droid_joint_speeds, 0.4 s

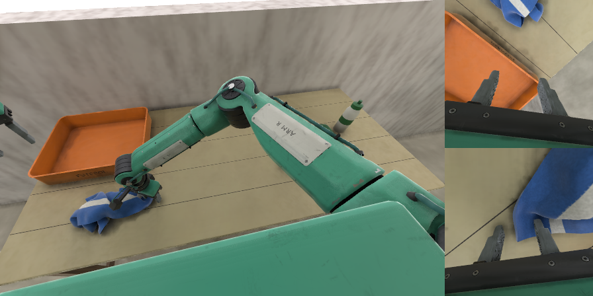R joints 86 -15 -118 81 -90 63 -55, 433 201 20, -1 0 -100, 48 88 0, 46. L joints 124 73 -120 103 -80 91 56, 527 479 300, 0 0 -100, -48 87 0, 60. Torso joints 674. Base. Head -12 52. Camera 129 -12 658, 60 -13 -79, -21 -98 0

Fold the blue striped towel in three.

[-0.02, -0.01, -0.01, -0.01, -0.01, -0.01, 0.00, 0.58, 0.00, 0.00, 0.00, 0.00, 0.00, 0.00, 0.00, 0.45, 0.000, 0.000, 0.000, 0.000, 0.00, 0.00]
